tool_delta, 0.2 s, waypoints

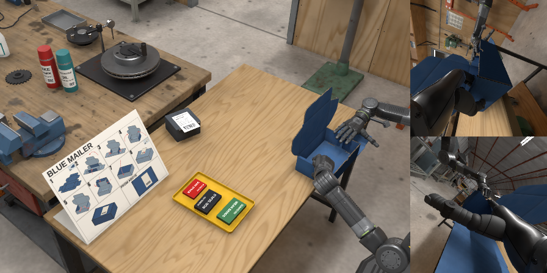R 604 1295 1349, -49 77 -40, -43 -62 -66, 96, tips 122 16 46, 26 144 96, 4 153 102, -18 144 98, -40 123 85. L 437 1245 1157, -25 80 54, -58 33 -75, 16, tips 15 -30 123, 23 -62 124, 6 -62 125, -10 -42 60, -21 -40 54. Base. Camera 2093, 0 68 74, 100 0 0

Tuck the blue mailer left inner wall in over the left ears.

R500500501500500500500t500500500i501499501m500500500r500499501l500500500 L498503499503500497484t502489497i499506499m499511496r500500500l500500500 B500500500
